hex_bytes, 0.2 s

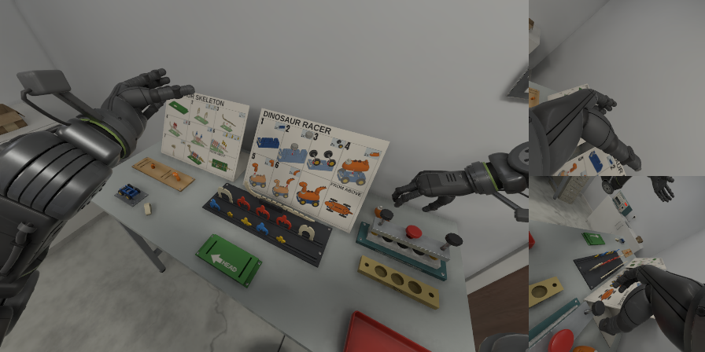R 352 379 308, -9 97 20, -97 -13 22, 54, tips 12 6 104, 20 73 106, 5 73 105, -9 34 55, -18 33 50. L -145 109 338, 74 -11 67, 67 -2 -74, 81, tips 13 10 103, 18 -89 104, 3 -89 105, -11 -90 102, -24 -88 86. Base. Camera 577, 0 68 74, 100 0 0

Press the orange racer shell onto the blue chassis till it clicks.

8028067FE80080080052F8008008008008008008008008008008008008008008008007FB7F8800800800000800800800800800800800800800800800800800800800800800800
